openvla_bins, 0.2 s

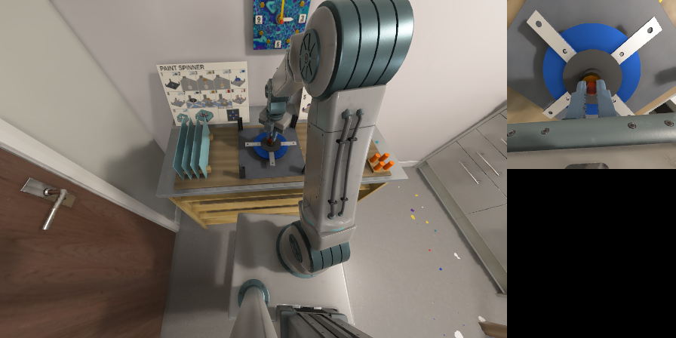R 78 -137 732, 0 51 86, 81 50 -30, 13. Base. Camera 661, 0 -51 -86

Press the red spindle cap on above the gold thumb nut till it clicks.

128 131 133 128 128 128 15 128 128 128
